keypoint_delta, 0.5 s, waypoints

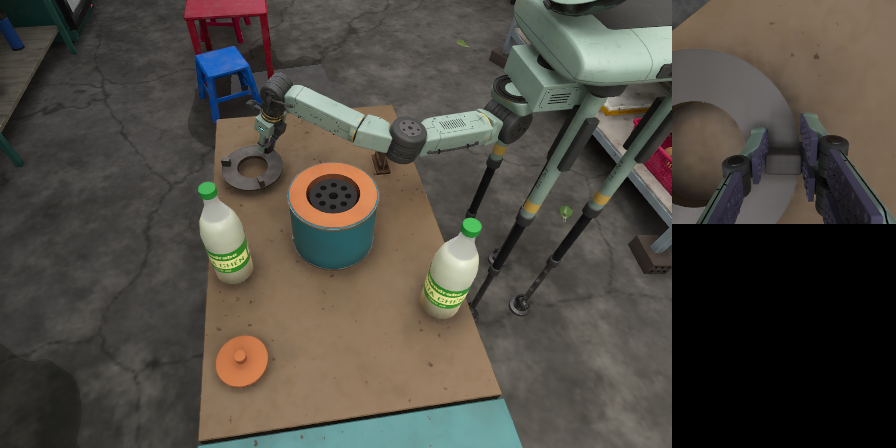R -219 861 1003, -27 94 21, 55 -3 84, 26. Base. Camera 919, 0 78 62, 100 -1 0

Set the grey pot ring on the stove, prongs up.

R503488503510499515482501473 B500500500
